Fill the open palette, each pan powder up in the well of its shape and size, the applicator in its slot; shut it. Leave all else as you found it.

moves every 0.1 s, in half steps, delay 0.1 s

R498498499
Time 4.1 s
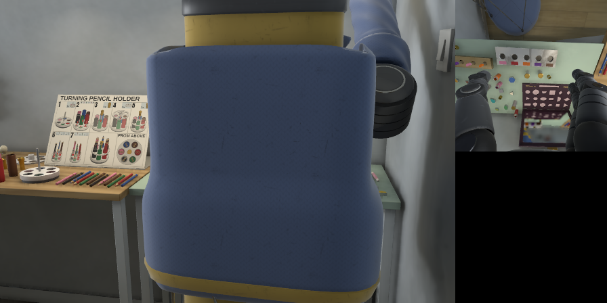C514 R492561604500600500403500522152t500408677i515590678m485590678e599447606

R498498499 B499502499
B498507498
B496514496
B494521494
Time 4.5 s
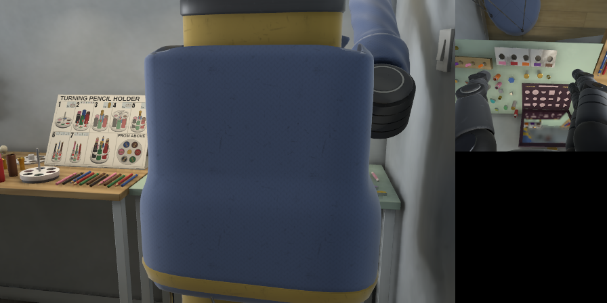C514 R490561604499600500403499523152t500408677i515590678m485590678e596447605

B492527491
B490534489
B488539488
B486545486
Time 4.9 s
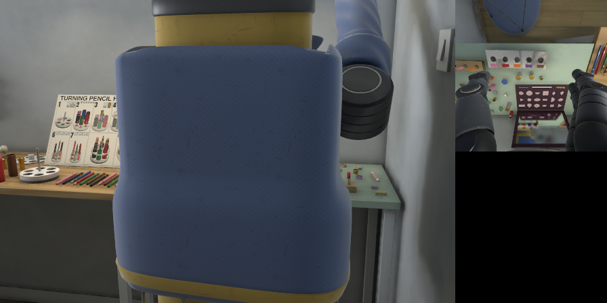C514 R478561604499600500403499526152t500408677i515590678m485590678e585447602

B485550484
B484555483
B482559482
B481563481
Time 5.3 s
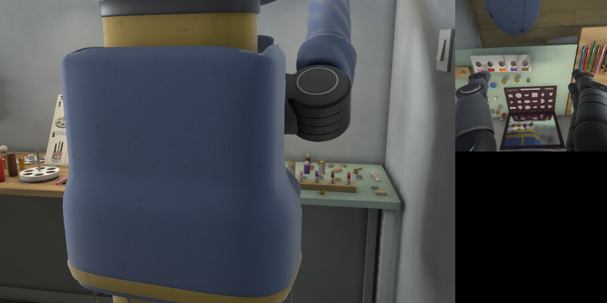C514 R459561605499600500405499531152t500408677i515590678m485590678e566447597

B481565480
B481567479
B480568479
B480568479
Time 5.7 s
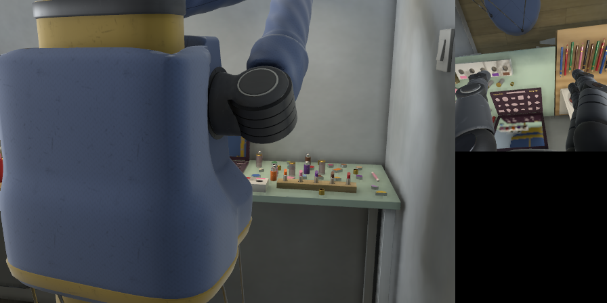C514 R436561607499600500407499537152t500408677i515590678m485590678e542447593

B480569478
B480567479
B480566480
B481564480
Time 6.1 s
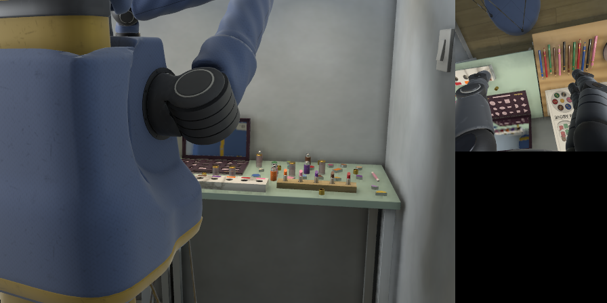C514 R413561610499600500410499543152t500408677i515590678m485590678e518447589

B483561481
B484557482
B484552484
B486547485
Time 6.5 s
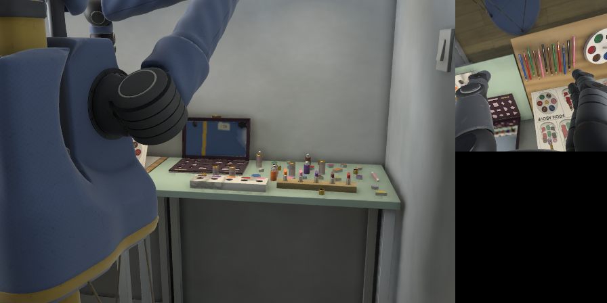C514 R393561615500600500412500548152t500408677i515590678m485590678e497447588

B488542487
B489537489
B491530491
B493523493
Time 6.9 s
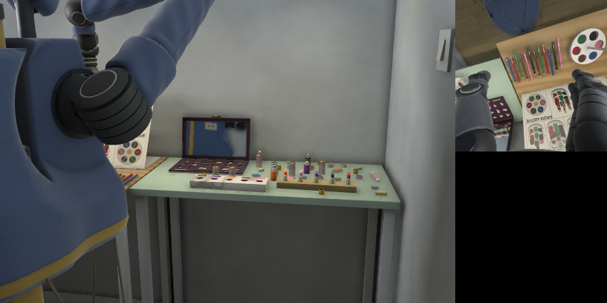C514 R380561619500600500414500551152t500408677i515590678m485590678e483447588

B495516495
B497510497
hold
hold
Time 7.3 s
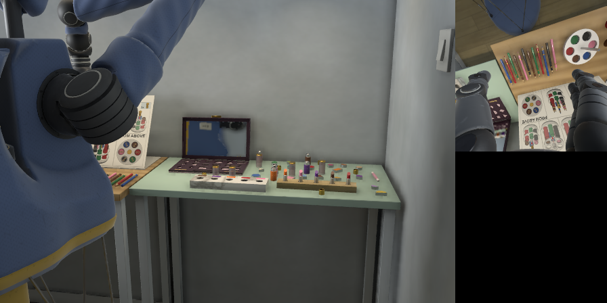C514 R376561620500600500414500552152t500408677i515590678m485590678e479447588

hold
hold
hold
hold
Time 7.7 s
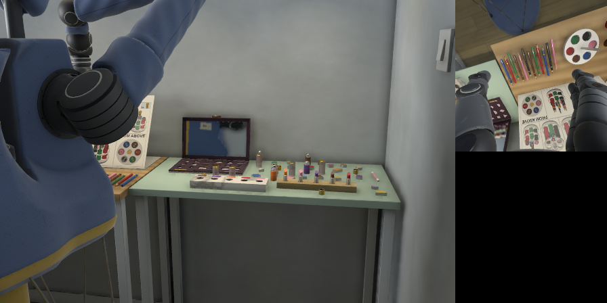C514 R377561620499600500414499552152t500408677i515590678m485590678e479447588

hold
hold
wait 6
R500484500t500501500i500499500m500499500
R509470501t500510500i500490500m500490500
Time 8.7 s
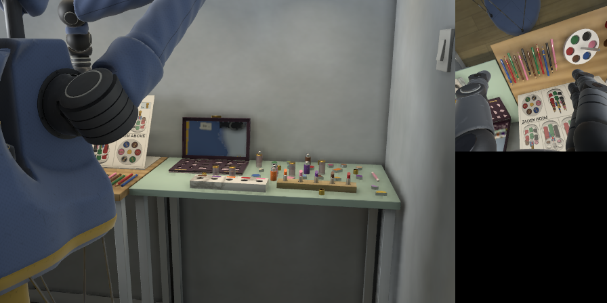C514 R377561620499600500414500552152t500408677i515590678m485590678e479446587

R531460502500498500500t500512500i500488500m500488500
R554458507500496500500t500511500i500489500m500489500e536462440
R583470513500494500500t500508499i500490499m500490499e548454424
R604486514500494500500t500507500i500489500m500489500e566478430
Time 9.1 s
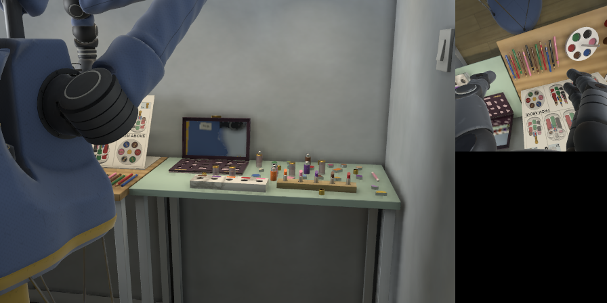C514 R386553621499600500413499550134t500421677i515577679m485577679e487439576

R615496515500494500500t500506500i500489500m500489500e577504442
R620500518500494500500t500506500i500489500m500489500e575512445
R620498518499494497500t500507500i500489500m500489500
R618496517499492497500t500507500i500489500m500489500
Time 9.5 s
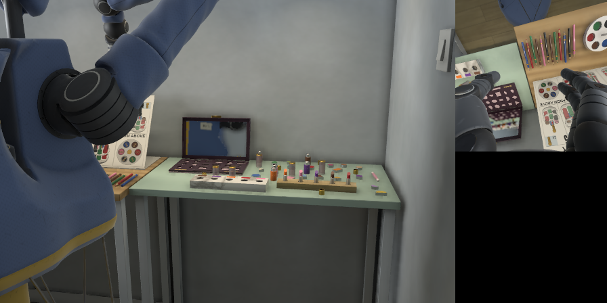C514 R412552625499600500411499545113t500429677i515564678m485564678e504441563

R615496518501492498500t500508500i500489500m500489500
R618498517501494498500t500508500i500489500m500489500e555512444
R618498517501494498500t500509500i500490499m500490499e530484434
R617496519502492497500t500509500i500495500m500495500e519476437
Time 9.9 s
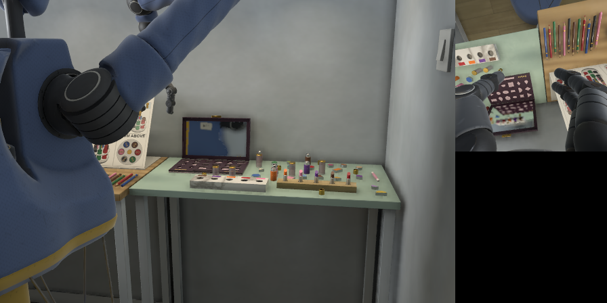C514 R439552630498600500409499540091t500438677i515551678m485551678e516441549

R616494516502492497500t500509499i500496499m500496499e526494450
R620498518501494498500t500509500e532510459
R620500518501494498500t500500499i500497500m500497500e531514465
R617498519502494497500t500508499i500492499m500492499e525512471
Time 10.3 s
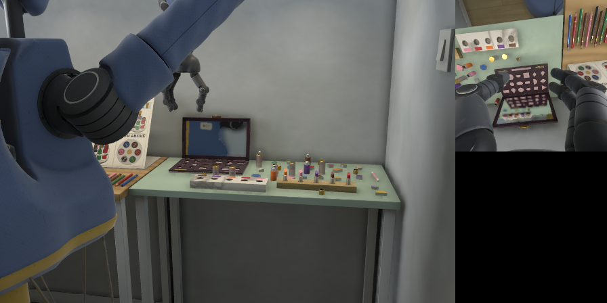C514 R466552634498600500406498535075t500448677i515546677m485546677e523442539

R617494519500494496500t500502500i500499500m500499500e522512476
R618494517500492496500t500510499i500494499m500494499e519512481
R618496517501492498500t500501500i500504500m500504500e517510484
R620496518501494498500
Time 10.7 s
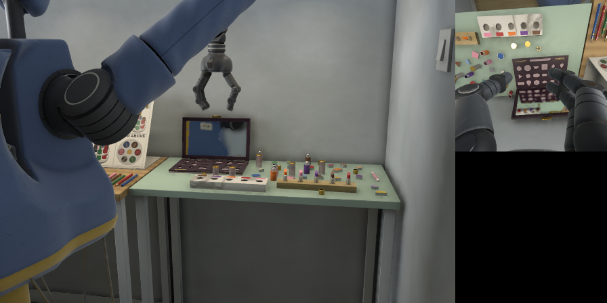C514 R493552638499600500405499530065t500454676i515542677m485542677e527444533

R620496518502494497500
R619498520500492496500
R617496519500492496500e503508511
R616496521500494496500e499506513
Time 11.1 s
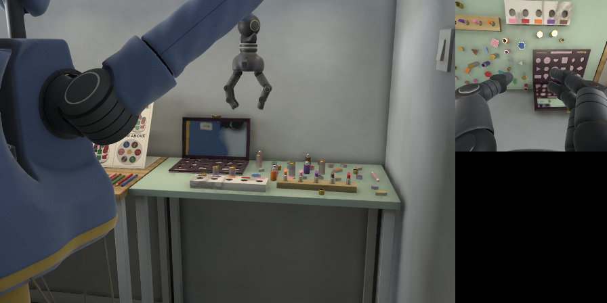C514 R520552643498600500403499524070t500453676i515545677m485545677e530447533

R605494516502494497500e500510519
R589496514e499512521
R561496511500496496500e499510521
R534496509e499508518
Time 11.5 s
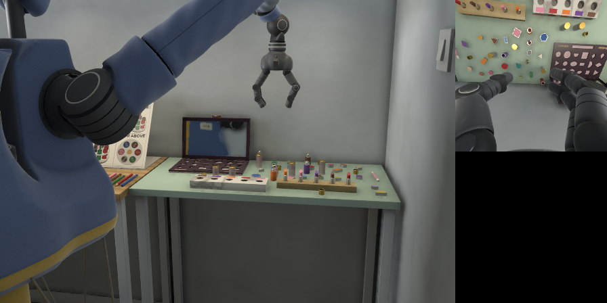C514 R542552646499600500402499521070t500453676i515546677m485546677e530448536

R514496504
hold
hold
hold
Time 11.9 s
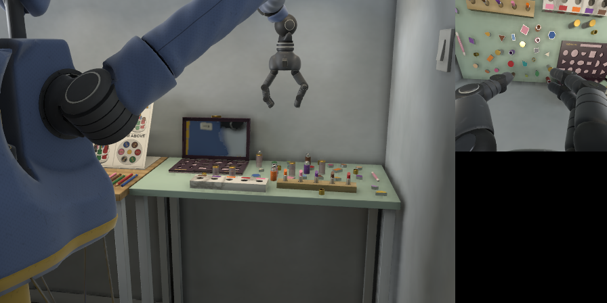C514 R545552647500600500402500520070t500453676i515546677m485546677e529448537

hold
R496496500
R493494500
R491492499
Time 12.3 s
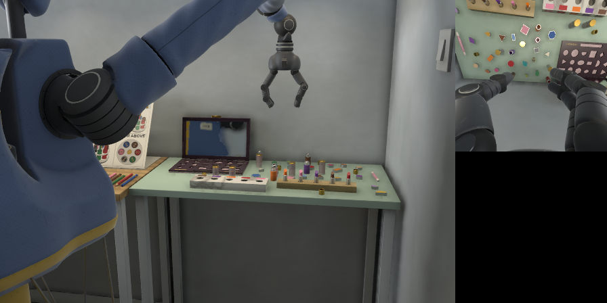C514 R545552647500600500402500520070t500453676i515546677m485546677e529448537

hold
hold
hold
R500498493t500505492i500493489m500493489
R503498483t500510487i500488483m500488483
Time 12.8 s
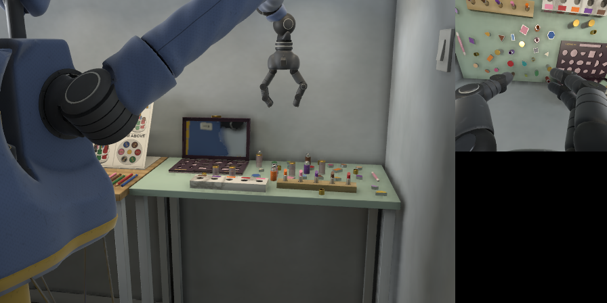C514 R545552646500600500402500520067t500454675i515544675m485544675e529448536

R508496467t500511484i500489485m500489485
R512496453t500510489i500490492m500490492
R519498441i500490498m500490498
R525498436t500504498i500488499m500488499e522504443
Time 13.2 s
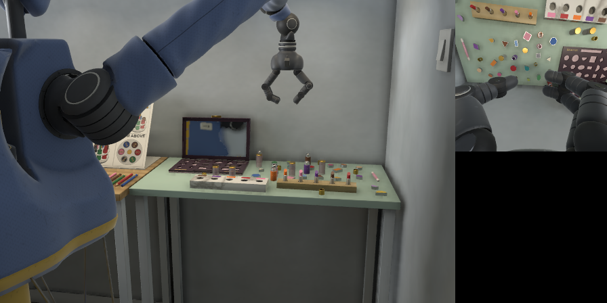C514 R548552637500600500402500520039t500467659i515529661m485529661e533448527

R527498437t500503499i500493499m500493499e519502446
R527496444t500505500i500495500m500495500e516506454
R530496458t500507500i500496500m500496500e514508469
R534498467500498500500t500505500e511508481
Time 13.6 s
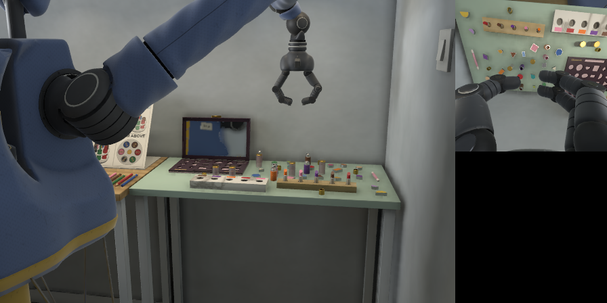C514 R555552625500600500402500520026t500472658i515521660m485521660e537449515

R537504481500494500500t500504500
R539514493500490500500t500504500
R544532508498484499500t500504500
R546548521498476499500t500501499i500499499m500499499
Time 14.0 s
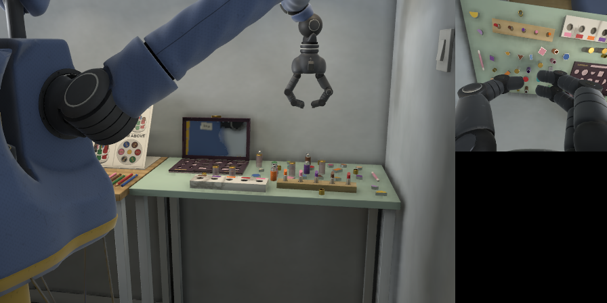C514 R565556623499600500401499512019t500477659i515519660m485519660e539451516

R549562539501470498500t500503498i500496498m500496498e522552553
R552570550501466498500t500501500i500499500m500499500e522562565
R557576560501464498500t500503499i500498499m500498499e509556582
R555572571502464497500t500500501i500502501m500502501
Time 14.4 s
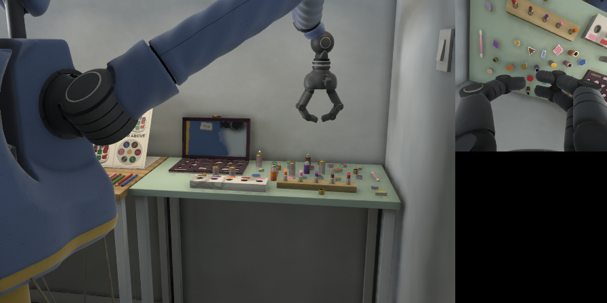C514 R577572634499600499401499487015t500479658i515517659m485517659e541461530

R555570580502466497500t500500501
R554572581502468497500
R547572573502472497500e496588596
R538572558502478497500e509604573
